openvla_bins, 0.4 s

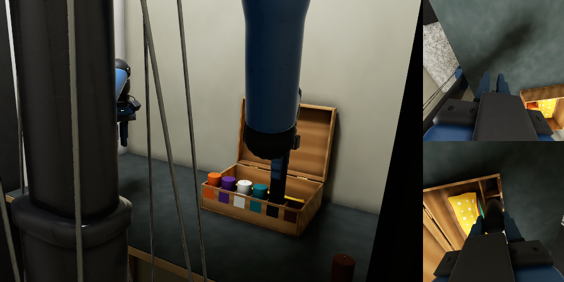R 194 89 1027, -4 96 28, -50 22 -84, 43. L -291 6 1131, -4 96 27, 80 -13 59, 18. Base. Camera 527, 4 -96 -27

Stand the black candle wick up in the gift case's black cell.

128 136 130 128 128 128 91 128 128 128 128 128 128 49 128 128 128
